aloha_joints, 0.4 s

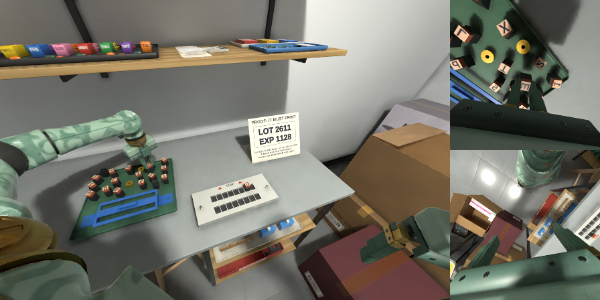R joints 109 55 -80 138 -114 121 -137, 328 -199 1057, -1 0 -100, 0 100 0, 110. L joints 53 80 -54 88 112 -96 -66, 428 539 873, 0 0 -100, 98 -21 0, 17. Torso joints 299. Base. Head 26 40. Camera 158 37 1344, 69 33 -64, 43 -90 0
[0.927, 1.390, -0.948, 1.542, 1.953, -1.675, -1.157, 0.15, 1.897, 0.952, -1.398, 2.401, -1.987, 2.113, -2.388, 1.00, 0.299, 0.000, 0.000, 0.000, 0.449, 0.700]

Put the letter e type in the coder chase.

[0.994, 1.380, -0.919, 1.657, 2.016, -1.829, -1.128, 0.00, 1.897, 0.954, -1.398, 2.402, -1.987, 2.112, -2.388, 1.00, 0.299, 0.000, 0.000, 0.000, 0.448, 0.700]
